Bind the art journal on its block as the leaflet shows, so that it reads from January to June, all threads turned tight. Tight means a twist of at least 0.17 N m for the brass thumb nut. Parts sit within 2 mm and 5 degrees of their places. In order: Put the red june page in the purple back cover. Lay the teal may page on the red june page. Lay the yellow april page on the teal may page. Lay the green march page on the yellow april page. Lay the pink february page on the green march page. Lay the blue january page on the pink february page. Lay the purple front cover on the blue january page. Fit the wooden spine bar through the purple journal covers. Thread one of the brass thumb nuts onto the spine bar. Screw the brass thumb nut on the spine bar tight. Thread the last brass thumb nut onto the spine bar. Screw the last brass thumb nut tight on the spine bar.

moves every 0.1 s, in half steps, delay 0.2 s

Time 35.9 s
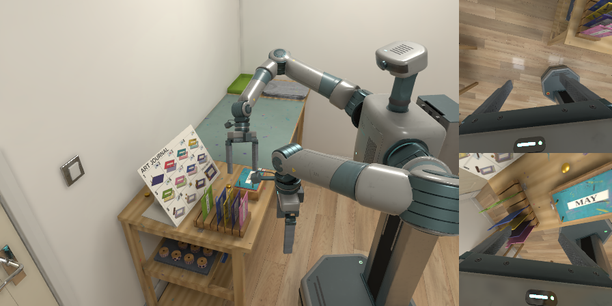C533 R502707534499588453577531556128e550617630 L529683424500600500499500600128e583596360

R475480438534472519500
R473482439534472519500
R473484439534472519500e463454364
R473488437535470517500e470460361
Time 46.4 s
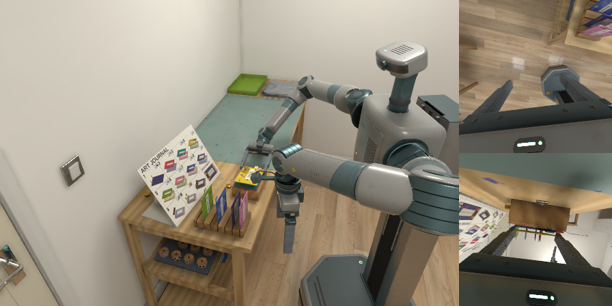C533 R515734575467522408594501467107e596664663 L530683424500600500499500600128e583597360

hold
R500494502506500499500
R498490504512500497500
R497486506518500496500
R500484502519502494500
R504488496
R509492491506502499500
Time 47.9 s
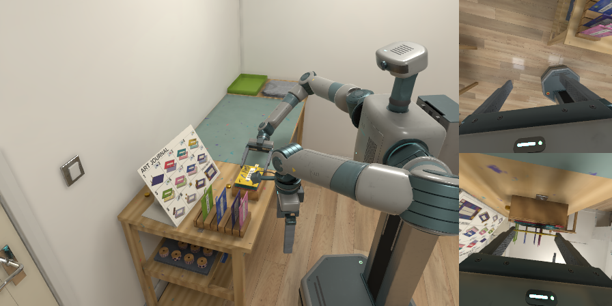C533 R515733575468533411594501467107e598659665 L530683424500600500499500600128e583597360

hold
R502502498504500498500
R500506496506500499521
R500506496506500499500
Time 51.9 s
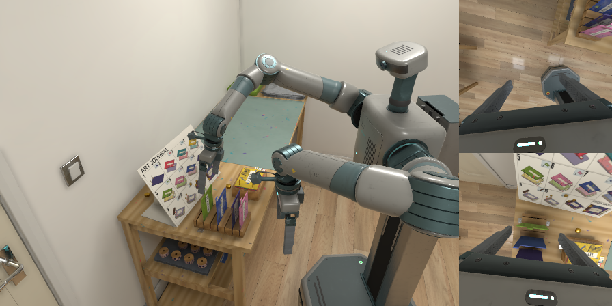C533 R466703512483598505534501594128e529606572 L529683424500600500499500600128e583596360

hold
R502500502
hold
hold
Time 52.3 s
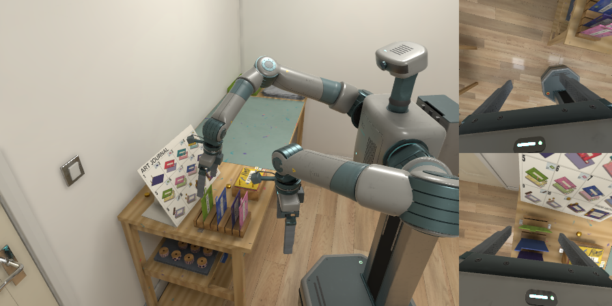C533 R465704511481598506532501595128e529608569 L530683424500600500499500600128e583596360

hold
hold
R504498504
R503498506
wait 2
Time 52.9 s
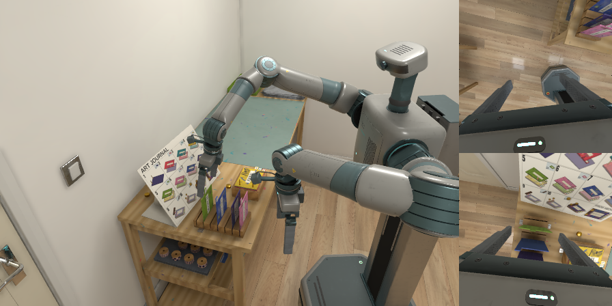C533 R465704511481598506532501595128e529608569 L530683424500600500499500600128e583596360

hold
R502518502
R502538502
R504556502
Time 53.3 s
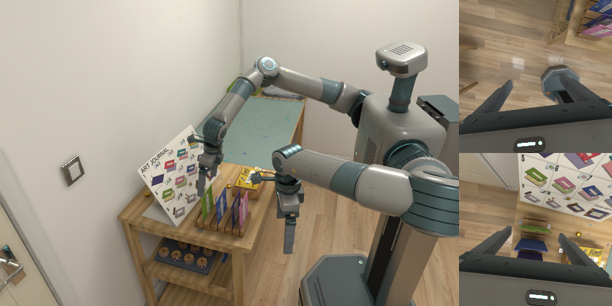C533 R465704511481598506532501595128e529608569 L530683424500600500499500600128e583596360

R502558502e484548497
R502556502e484554503
R502550502e484552501
R502532502e490536501
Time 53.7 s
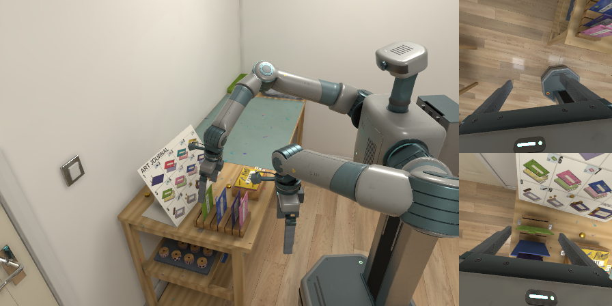C533 R465714511481598506532501595128e527612569 L530683424500600500499500600128e583596360

R502516502
hold
R504498502500500500467
hold
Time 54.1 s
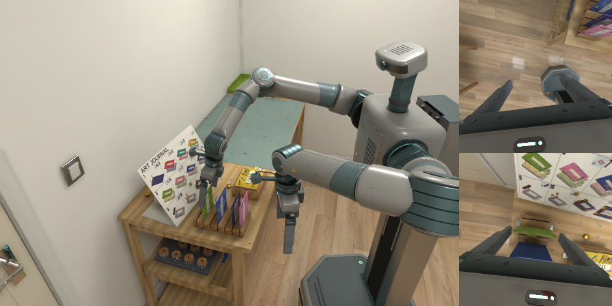C533 R465719511481598506532501595128e525618570 L529683424500600500499500600128e583596360

hold
hold
R502492502
R502466502
R502436502498502500500
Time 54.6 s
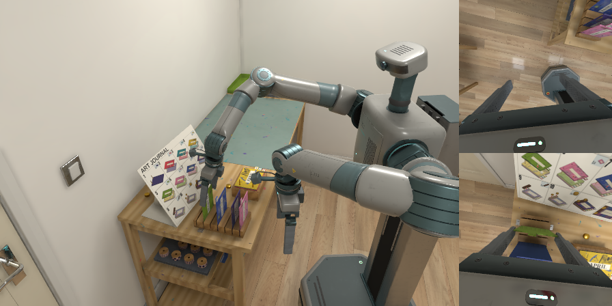C533 R465719511481598506532501595107e525618570 L530683424500600500499500600128e583596360

R501418510492506497500
R504418522487512493500
R505434539477518488500
R510454551471522485500
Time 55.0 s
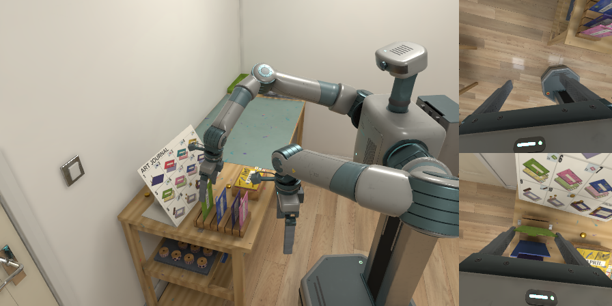C533 R465711512482598505534502594107e526614572 L530683424500600500499500600128e583596360

R513470559467524485500
R517478562465526483500
R521484562465526483500e523524602
R525488562465526483500e527528603
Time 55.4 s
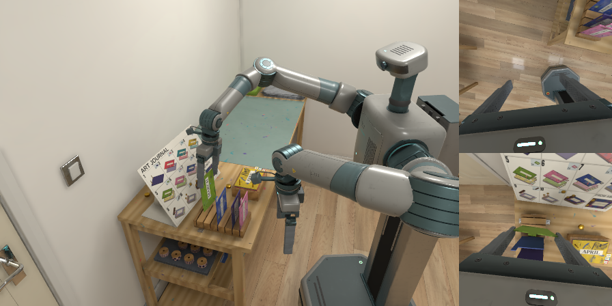C533 R466702519489599492545513589107e529613586 L530683424500600500499500600128e583596360

R529492563465526483500e529534601
R529494565465526483500e535542603
R531498565465526483500e540542600
R533500563465526483500
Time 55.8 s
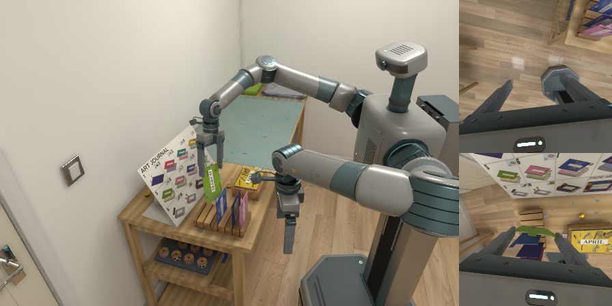C533 R469700529495596473560524576107e534617604 L530683424500600500499500600128e583596360

R537504561465526483500
R537504559465526483500
R539508560465526483500
R541510558465526483500
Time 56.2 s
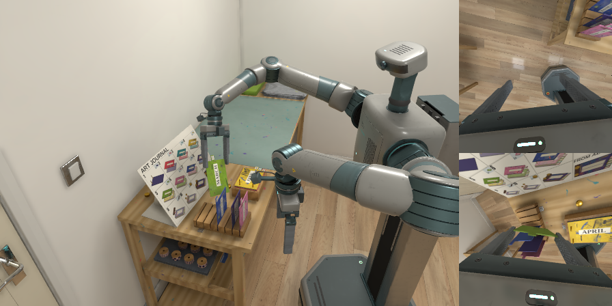C533 R474700540499589454573532560107e542624622 L530683424500600500499500600128e583596360

R543514556465526483500
R546516554465526483500
R548516552465526483500
R550518550467526483500
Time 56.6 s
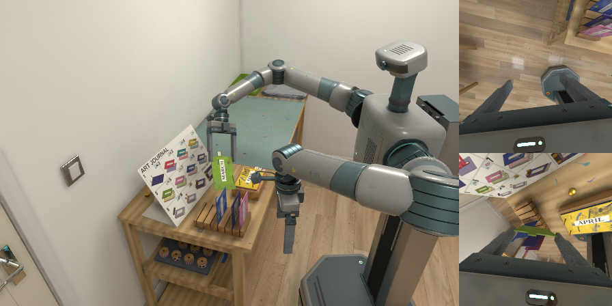C533 R481702550499578437585535541107e553633638 L530683424500600500499500600128e583596360

R550520548467526483500
R552522547465526483500
R552524545465526483500e580550551
R557526543465526483500e576542545
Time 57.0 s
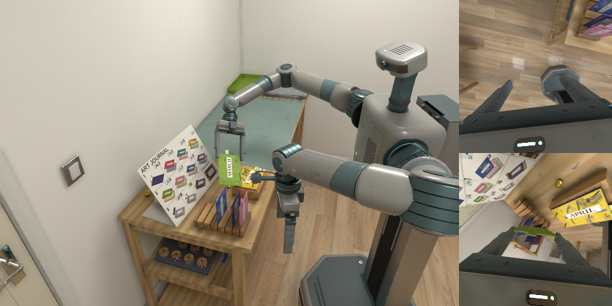C533 R489705559495564423593532520107e566643650 L530683424500600500499500600128e583596360

R557528539465526483500
R557530537465526483500
R557532535465526485500
R559534533465526485500
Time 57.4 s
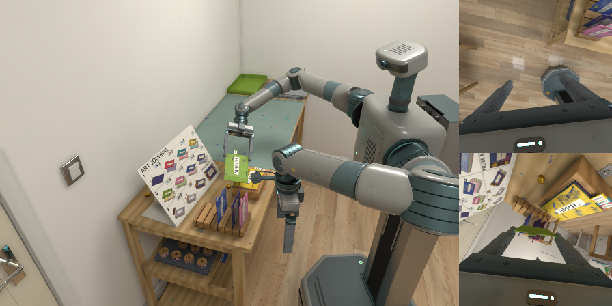C533 R498710566487548413597524499107e580650658 L530683424500600500499500600128e583596360

R560540529467526485500
R558544523467526483500
R549544518471522485500
R537542511475518488500
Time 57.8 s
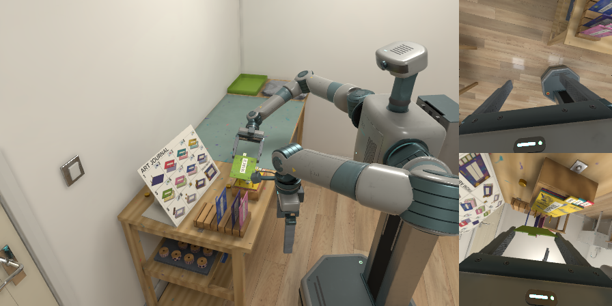C533 R508716572477531408597513480107e594657664 L530683424500600500499500600128e583597360

R524534506
R514526501
R506512499498502500500
hold
